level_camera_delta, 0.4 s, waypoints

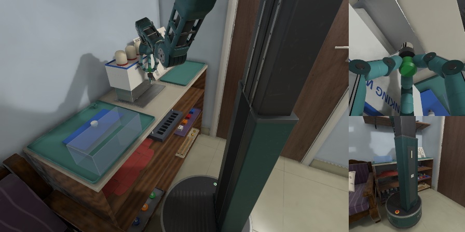R -147 407 972, 0 100 0, 7 0 -100, 18, tips 0 -16 151, 16 9 152, -15 9 151. Base. Camera 1362, -1 61 79, 100 2 0

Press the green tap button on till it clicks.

R500493501500500500488t500502500i493496498m505496499 B500500500
